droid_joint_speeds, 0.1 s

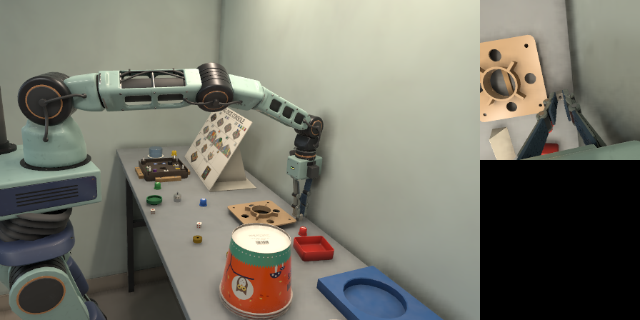R joints 26 80 36 42 -40 65 -86, 702 -162 37, 3 -1 -100, 100 -6 3, 15. Torso joints 417. Base. Camera -126 -904 543, 58 75 -31, 81 -59 7

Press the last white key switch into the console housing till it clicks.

[0.00, 0.00, 0.00, 0.01, 0.00, -0.01, 0.01, 0.93, 0.000, 0.000, 0.000, 0.00]
